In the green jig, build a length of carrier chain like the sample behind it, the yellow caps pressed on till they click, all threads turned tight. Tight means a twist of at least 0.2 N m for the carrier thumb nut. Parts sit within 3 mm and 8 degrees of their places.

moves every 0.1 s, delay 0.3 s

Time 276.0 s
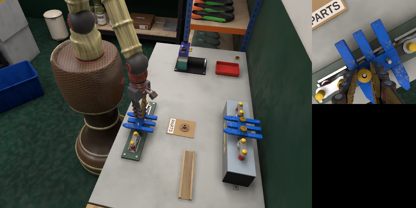C546 R486683417500600500437500422023e446530466

R499499501
R499499501500494500500
R499499501500483500500
R499498502500470500500
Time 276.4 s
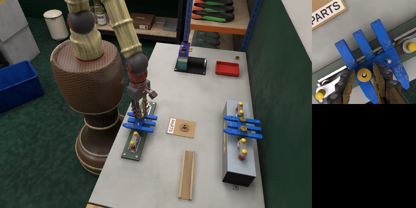C546 R486682417500600500437500422034e446530466

R499498502500457500500
R499498501499449500500
R499499501499447500500
R499498501500447500500
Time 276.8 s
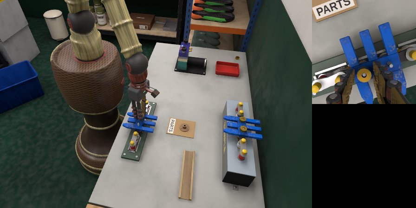C546 R486683417500600500458500409034e446530466

R499498501500447500500
R499498500500446500500
R499499501500446500500
R499498501500447500500
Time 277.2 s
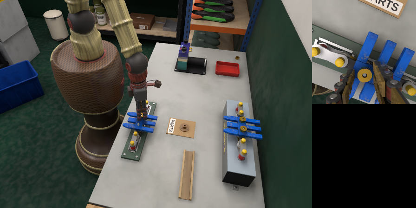C546 R486683417500600500532500405034e446530466

R499498501500447500500
R499498500499446500500
R499498500499446500500
R499498501500446500500
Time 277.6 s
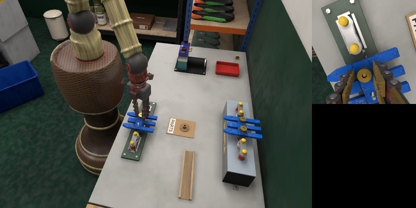C546 R486683417500600500590500457034e446530466

R499498501500447500500
R499499501500447500500
R499499501499446500500
R500498501499446500500
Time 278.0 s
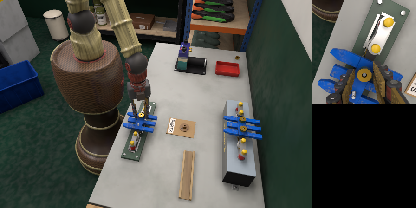C546 R486682417500600500594500534034e446530466

R500498501499447500500
R500498501500447500500
R499499501500446501500
R499498501499446500500
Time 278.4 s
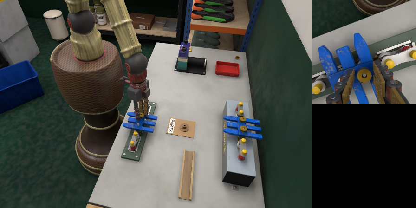C546 R486683417500600500541500591034e446530466

R499498501499447500500
R499498501500453500500
R500498501500463500500
R500498501500476500500
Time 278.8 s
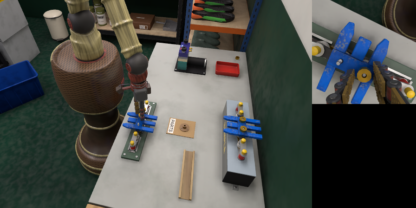C546 R486683417500600500464500593034e446530466

R499498501500489500500
hold
hold
R499499501499501500466
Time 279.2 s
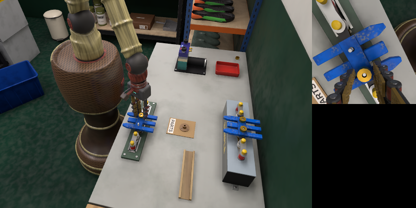C546 R486682417500600500420500560034e446530466

hold
R500498502500500500500
hold
hold
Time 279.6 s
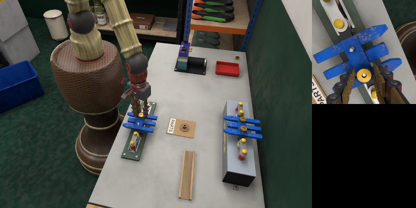C546 R486683417500600500419500559034e446530466

hold
hold
hold
R498499501500506500500
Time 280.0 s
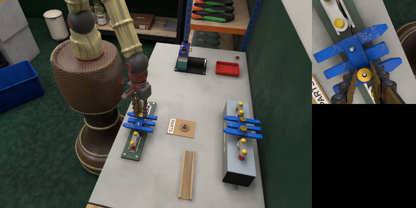C546 R486682417500600500419500558024e446530466

R498499501500517500500
R498499501500530500500
R499499501500543500500
R499499501500551500500
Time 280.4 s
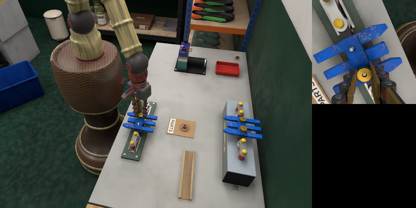C546 R486682417500600500421500561023e446530466

R498499501500553500500
R498499501500553500500
R498499501500554500500
R498499501500554500500
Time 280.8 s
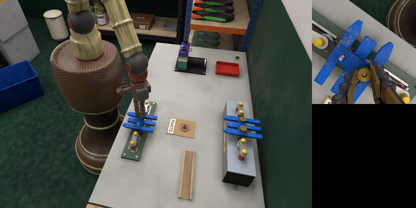C546 R486683417500600500467500595023e446530466

R499499502500554500500
R499499502500554500500
R499499502500553499500
R499499502500553499500
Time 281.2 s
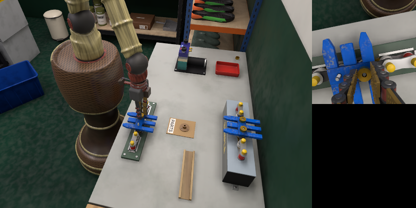C546 R486683417500600500544500590023e446530466

R499499502500554500500
R499499502501554500500
R499499502500554499500
R499499502500554499500
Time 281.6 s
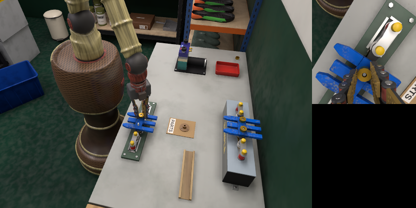C546 R486683417500600500595500531023e446530466

R499499501500553499500
R500499501500553500500
R500499501500554500500
R500499501500554499500
